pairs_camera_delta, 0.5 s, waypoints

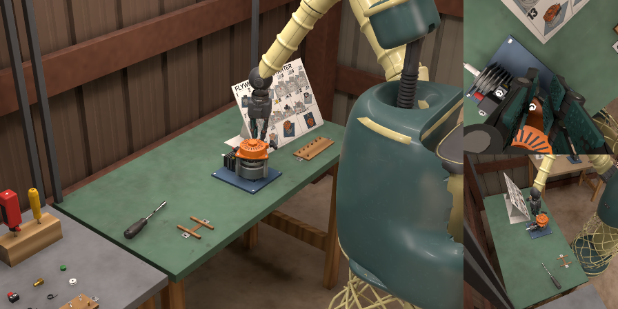R 102 -72 2401, 0 86 50, 97 13 -21, 18. Base. Camera 1279, 0 -86 -50

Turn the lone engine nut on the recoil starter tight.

position x=-3 y=+2 z=-2 rotation rx=-0.3 ry=-0.2 rz=-0.5 grip=-3 | base forward=+0 left=+0 turn_left=+0.0
